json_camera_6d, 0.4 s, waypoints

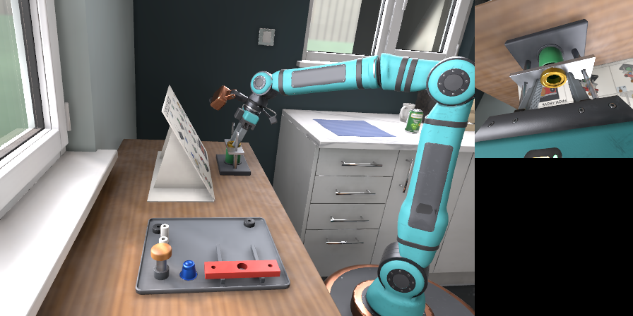R -8 -61 1233, -47 85 25, 14 35 -93, 49. Camera 473, 8 -93 -35
{"arm": {"position": [-0.008, -0.061, 1.233], "rotation": [0.872, 0.401, 0.281, 0.138, 0.349, -0.927], "gripper": 0.049}}

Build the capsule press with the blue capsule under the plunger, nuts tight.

{"arm": {"position": [-0.009, -0.061, 1.233], "rotation": [0.869, 0.404, 0.285, 0.138, 0.355, -0.925], "gripper": 0.061}}
